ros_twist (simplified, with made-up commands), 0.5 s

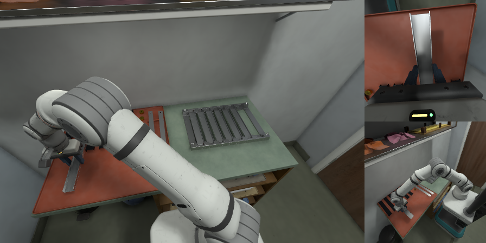R 421 508 912, 1 1 -100, 0 100 1, 37. Base. Camera 2 135 1519, 67 -13 -73, -19 -98 0

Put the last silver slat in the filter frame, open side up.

twist: {linear: {x: 0.039, y: -0.235, z: 0.000}, angular: {x: 0.01, y: -0.02, z: 0.00}}
gripper: {position: 0.027}
cmd_vel: {linear: {x: 0.000, y: 0.000}, angular: {z: 0.000}}
